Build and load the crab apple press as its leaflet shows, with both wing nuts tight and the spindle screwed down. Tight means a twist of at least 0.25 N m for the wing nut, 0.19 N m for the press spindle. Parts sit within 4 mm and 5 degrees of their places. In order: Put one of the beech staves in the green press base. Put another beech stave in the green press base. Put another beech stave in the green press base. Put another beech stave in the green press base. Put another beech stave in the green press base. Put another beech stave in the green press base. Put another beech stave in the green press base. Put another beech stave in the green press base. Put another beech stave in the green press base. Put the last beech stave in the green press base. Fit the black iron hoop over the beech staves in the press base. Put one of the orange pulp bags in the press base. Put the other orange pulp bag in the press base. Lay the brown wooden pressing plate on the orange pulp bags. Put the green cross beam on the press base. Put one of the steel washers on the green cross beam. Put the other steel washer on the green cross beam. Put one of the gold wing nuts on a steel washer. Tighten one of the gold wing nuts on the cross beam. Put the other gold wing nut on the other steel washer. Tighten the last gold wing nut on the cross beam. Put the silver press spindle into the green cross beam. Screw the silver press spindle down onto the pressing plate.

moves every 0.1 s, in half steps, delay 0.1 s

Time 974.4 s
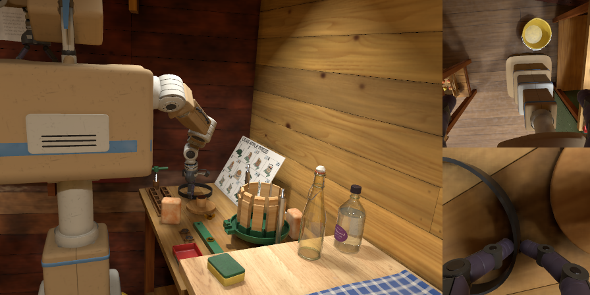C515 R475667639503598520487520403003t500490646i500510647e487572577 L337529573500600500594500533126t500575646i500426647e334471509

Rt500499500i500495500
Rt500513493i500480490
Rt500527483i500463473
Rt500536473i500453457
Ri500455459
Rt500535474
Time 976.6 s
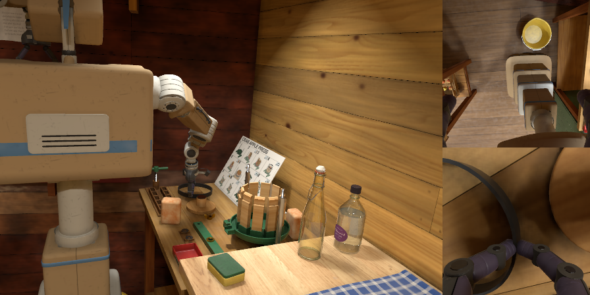C515 R476663639502598520486520403000t500493645i500506645e490571577 L337529573500600500594500533126t500575646i500426647e334471509

R498436497
R498440497
R498454497
R499472498
hold
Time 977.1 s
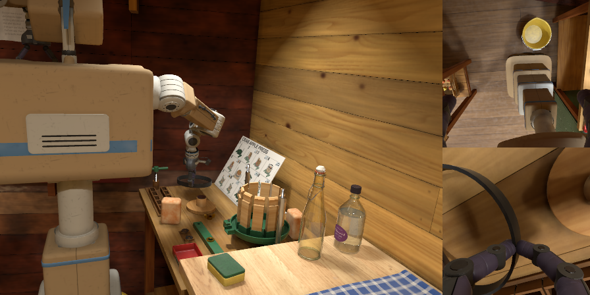C515 R475652638502598520486520403000t500493645i500506645e495566577 L337529573500600500594500533126t500575646i500426647e334471509

hold
hold
hold
hold
R498496497
hold
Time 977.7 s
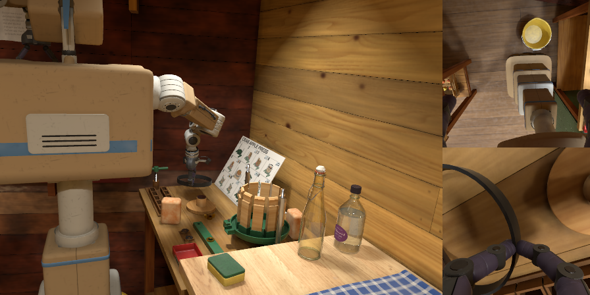C515 R475652639502598520486520403000t500493645i500506645e494566577 L337529573500600500594500533126t500575646i500426647e334471509

hold
hold
R498490497 L499494496
R498476497e495478503 L499480496e505486507
R499460498e495458506 L497464495e502468506
R501450497e496448505 L497454495e502460506
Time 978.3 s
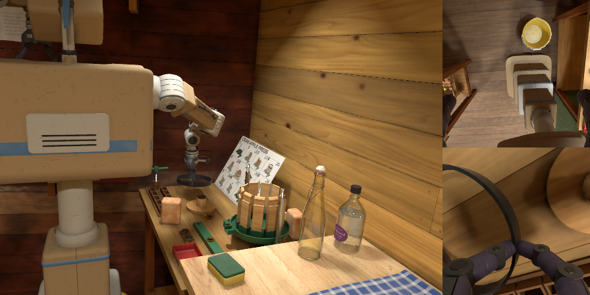C515 R475649639502598519486520403000t500493645i500506645e494562578 L337526573500600500594500533126t500575646i500426647e334467509

R499456496e496454505 L498458494e503464508
R498464497e495462503 L499468496e501472509
R499482496
hold
hold
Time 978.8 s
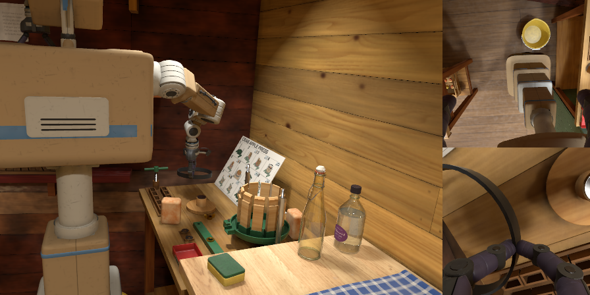C515 R475642638502598520486520403000t500493645i500506645e495554578 L337519573500600500594500533126t500575646i500426647e334460509

hold
hold
R499472496
R503450493
R513424486504500499500
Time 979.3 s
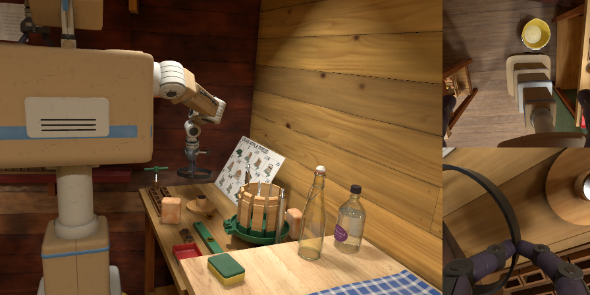C515 R475638638502598520486520403000t500493645i500506645e497552578 L337519573500600500594500533126t500575646i500426647e334460509

R527408476
R548406460504498499500
R566418444504496499500e575450458
R583432433504496499500e583444440
R588450427504496499500
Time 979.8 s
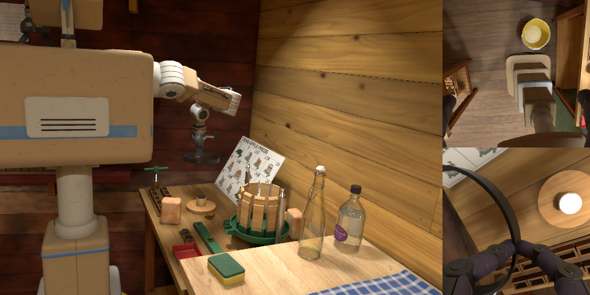C515 R488617629502597523488523403000t500493645i500506645e516540567 L337519573500600500594500533126t500575646i500426647e334460509

R590456426504496499500
R590458426506496501500
R591460427506496501500
R592458426504494499500e531404415
R591456424504494499500
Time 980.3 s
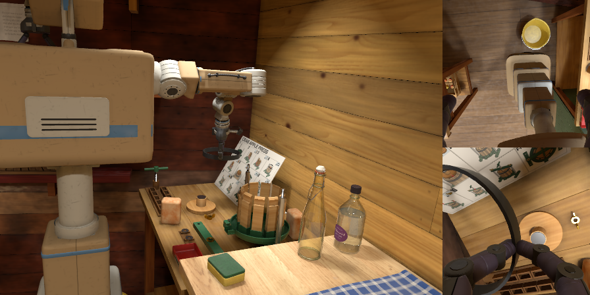C515 R512607610502596527492527404000t500493645i500506645e531517543 L337519573500600500594500533126t500575646i500426647e333460509

R591458424506496501500t500536473i500455461
R594458425506496501500
R591458427506496501500
R591458424507496500500
R587458425507496500500e489468435
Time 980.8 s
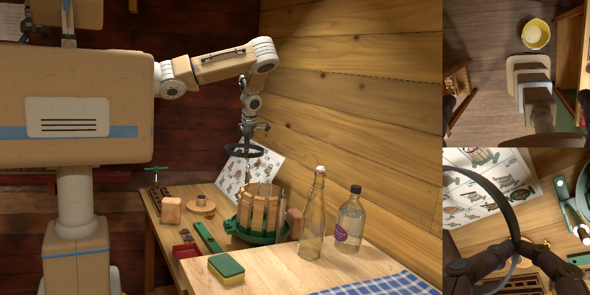C515 R537597591501595530495530405000t500493645i500506645e531498521 L337519573500600500594500533126t500575646i500426647e334461509

R585456419507496500500e488476433
R573458413507496500500e486480437
R558458401507496500500e480480433
R543460397506496498500e475480432
R520472423504496499500e480488453
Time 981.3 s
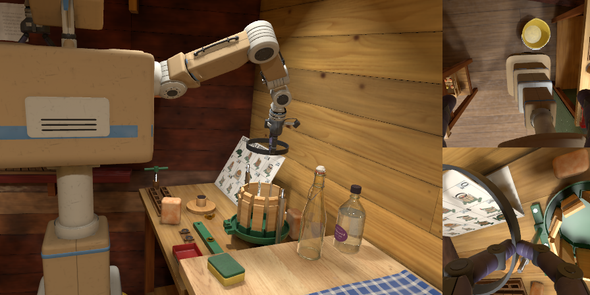C515 R557587568500593536499536407000t500493645i500506645e525491502 L337519573500600500594500533126t500575646i500426647e333461509

R503482452e488494472
R495488472
R496490473503500501500
R495490472503498501500
R496488469
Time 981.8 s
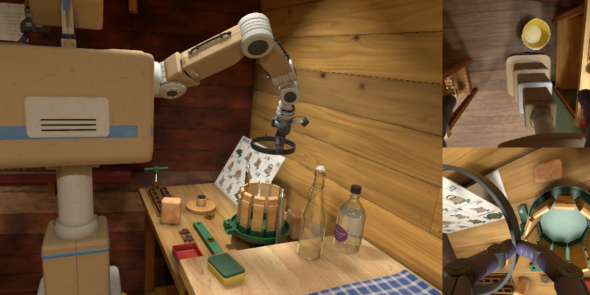C515 R558584557499593537501537407000t500493645i500506645e522489495 L337519573500600500594500533126t500575646i500426647e334461510

R497490471e488486494
R499490474504500499500e483446549
R489486456504498499500e473424577
R473482426506496501500e468434573
R461486408e477462550
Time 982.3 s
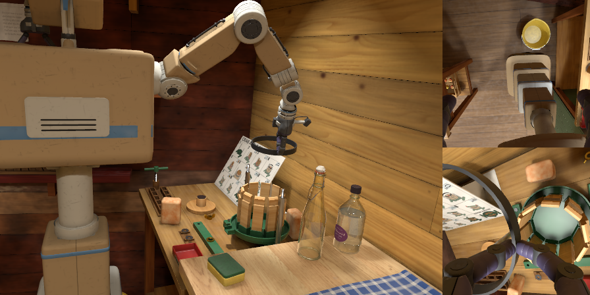C515 R557582547499593538503538407000t500493645i500506645e516475506 L337519573500600500594500533126t500575646i500426647e333461510

R457506396506496501500e499492530
R461536405507496500500e526526509
R472568432e543552492
R484584463e547564480
R491572484e537556479
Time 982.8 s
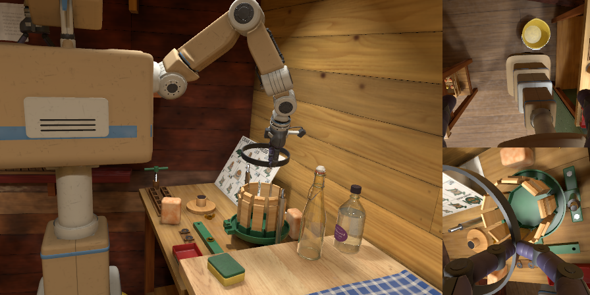C515 R547592526498591541505541409000t500493645i500506645e522482508 L337519573500600500594500533126t500575646i500426647e334461510

R495546493e521538481
R495522496e510520486
Re504508495
R498496497
hold
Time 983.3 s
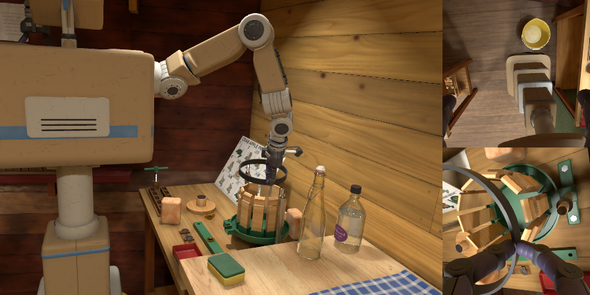C515 R547602525498591541505541409000t500493645i500506645e524487506 L336519573500600500594500533126t500575646i500426647e333461510

hold
hold
R499506498498500501500
R498516501496502501500
R499526503493504500500
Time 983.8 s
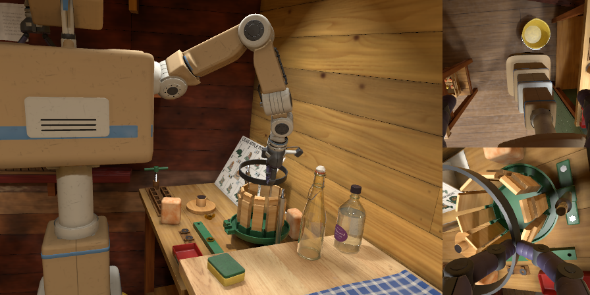C515 R547604525497592539504539408000t500493645i500506645e525488508 L337519573500600500594500533126t500575646i500426647e334461510

R501530502490506500500
R500526500490506500500
R500518500492504498500
R499510498
hold
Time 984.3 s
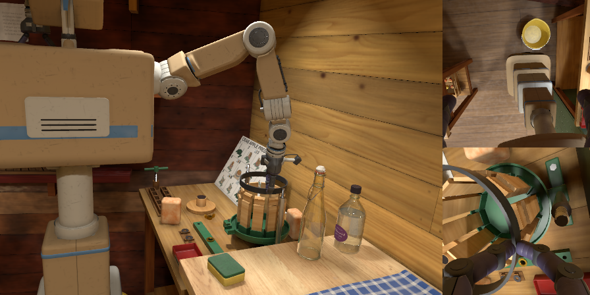C515 R548611526499595531500531405000t500493645i500506645e528492513 L337519573500600500594500533126t500575646i500426647e334461510

hold
hold
hold
R498502497500502500500
R498510497498502501500
R498512497498502501500
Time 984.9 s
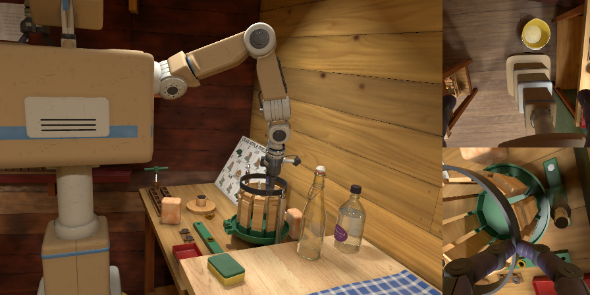C515 R547613525499595530500530405000t500493645i500506645e529493513 L337519573500600500594500533126t500575646i500426647e334461510

R499512498497500499500
R499508498497500499500
R499504498497500499500
R497500499494500499500
R498498501492500498500
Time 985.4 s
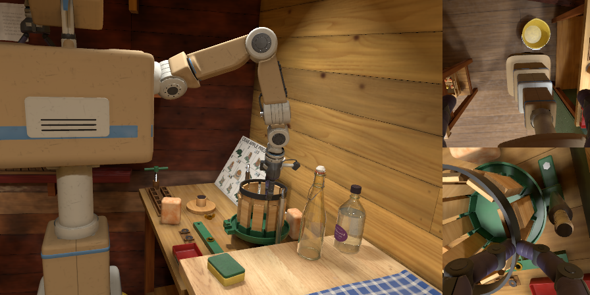C515 R548616525499597526499526403000t500493645i500506645e530495516 L337519573500600500594500533126t500575646i500426647e334461510

R497498499492500498500
R497500499494500499500
hold
hold
R501500497501500502500
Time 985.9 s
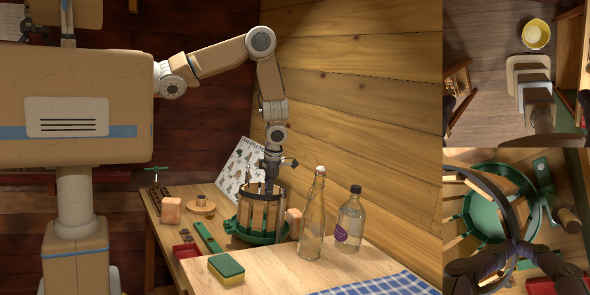C515 R547616526500598520500520402000t500493645i500506645e529494519 L336519573500600500594500533126t500575646i500426647e334461510

hold
hold
R499496498
hold
hold
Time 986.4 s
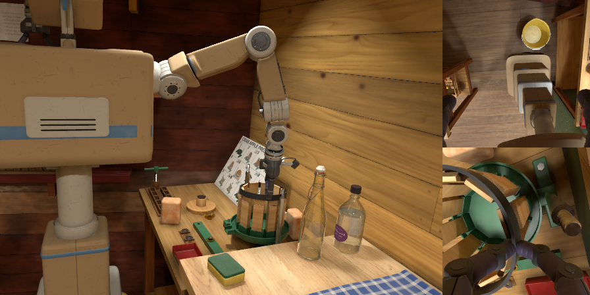C515 R548616526500598519500519402000t500493645i500506645e529494519 L337519573500600500594500533126t500575646i500426647e334461510

hold
hold
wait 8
R498498497500500500500t500522487i500472483
Rt500502499i500497499
Rt500497500i500502500
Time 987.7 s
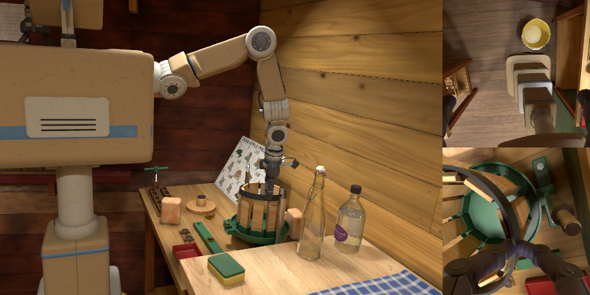C515 R547616525500598519500519402000t500492646i500507646e529494520 L337519573500600500594500533126t500575646i500426647e334461510

Rt500496500i500503500
Rt500495500i500505500
R499496498i500506500
hold
hold
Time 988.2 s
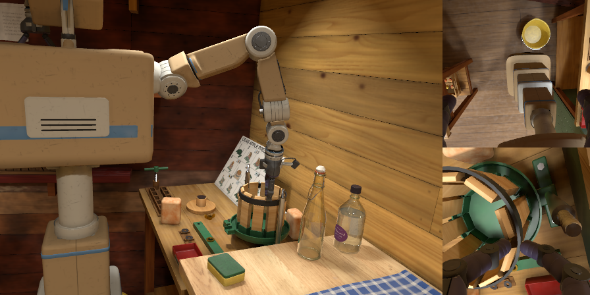C515 R548616526500598519500519402011t500486646i500513646e529494519 L337519573500600500594500533126t500575646i500426647e334461510

Ri500501501
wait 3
R498482497t500495500i500504500
R497462499t500483500i500516500
R498440511499498498500t500472500i500528500
R501432526498496497500t500470500i500531500
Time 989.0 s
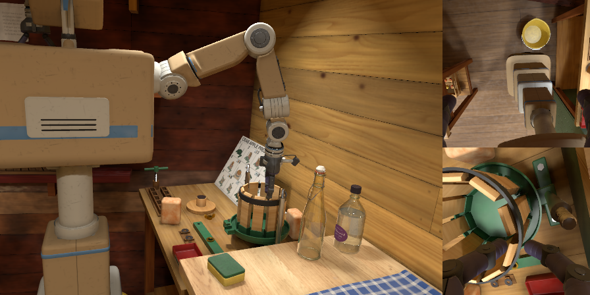C515 R547611526500598519500519402032t500474646i500523647e526487520 L337519573500600500594500533126t500575646i500426647e334461510

R512454560493492493500
R527488588490486490500
R547508596489484488500
R566512588490482485500
R581510571491484484500
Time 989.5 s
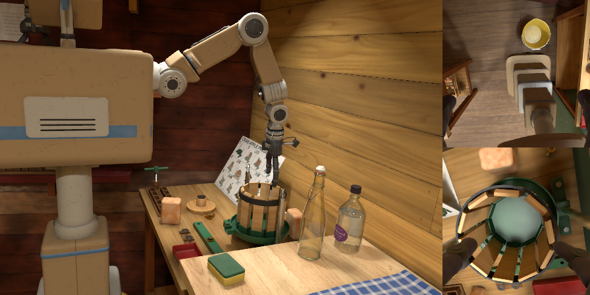C515 R555605546506599511512510401084t500449646i500550647e524486534 L337519573500600500594500533126t500575646i500426647e334461510

R589512558491484484500
R586530547493486486500
R575556538495488486500
R553580524498492490500
R532596512498496494500
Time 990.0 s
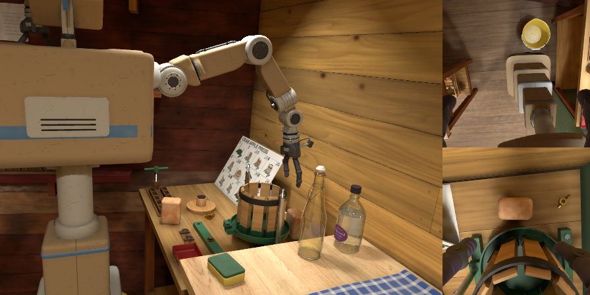C515 R578615560517598506525501403084t500449646i500550647e529505543 L337519573500600500594500533126t500575646i500426647e333460509

R515600504499498496500
R503594498
R499572496
R498548497
R498522497501498497500
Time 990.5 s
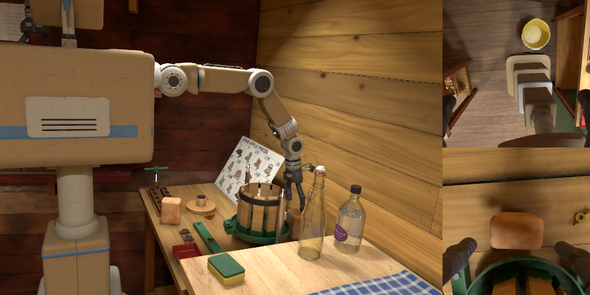C515 R581639562518598505526500403084t500449646i500550647e531527544 L337519573500600500594500533126t500575646i500426647e333460509

R498506497
hold
hold
hold
R498500497
R498504497
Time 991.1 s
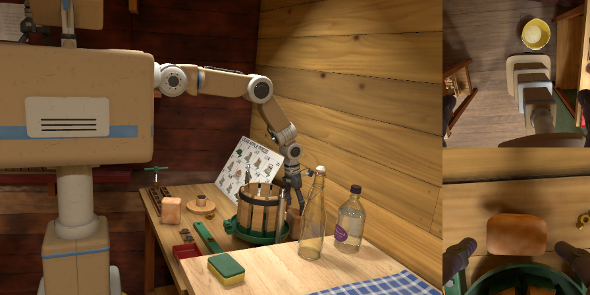C515 R581641562519598505527500404084t500449646i500550647e531529544 L337519573500600500594500533126t500575646i500426647e333460509

R497506495
R498508497
R499508496502500499500
R498508497
R498508497
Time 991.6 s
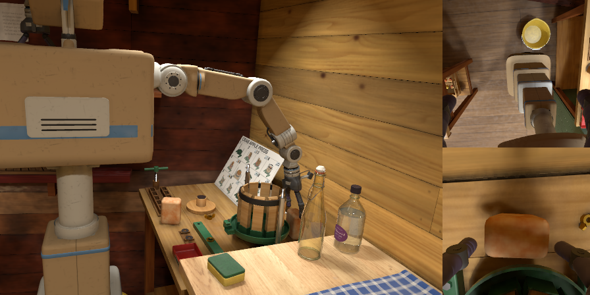C515 R581644561519598505527500404084t500449646i500550647e531532544 L337519573500600500594500533126t500575646i500426647e333460509

R499508498
R498506497
R498508497
R498508497
R498506497
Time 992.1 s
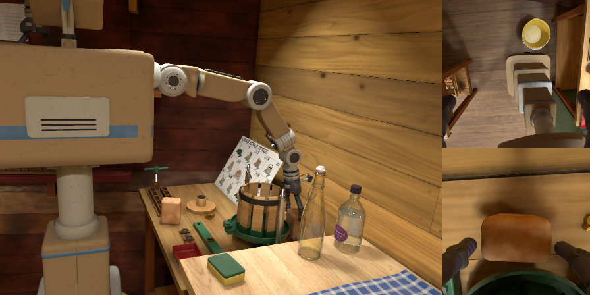C515 R581647561519598506527500404084t500449646i500550647e531535544 L337519573500600500594500533126t500575646i500426647e333460509

R498504497
hold
hold
hold
Rt500507500i500496500
hold
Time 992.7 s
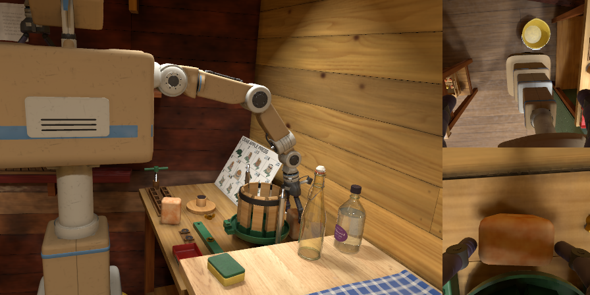C515 R581648561519598506527500404082t500451646i500549647e531536544 L337519573500600500594500533126t500575646i500426647e333460509

Ri500496500
Rt500497500i500496500
Ri500496500
Rt500505500i500490500
Rt500516499i500477497
Rt500524497i500466493
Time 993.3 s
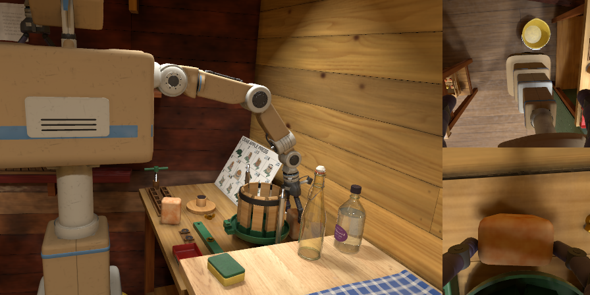C515 R581648561519598506527500404074t500453646i500544647e531536544 L337519573500600500594500533126t500575646i500426647e333460509

hold
Rt500525496i500464491
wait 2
R499474498
R499450498
R498420497
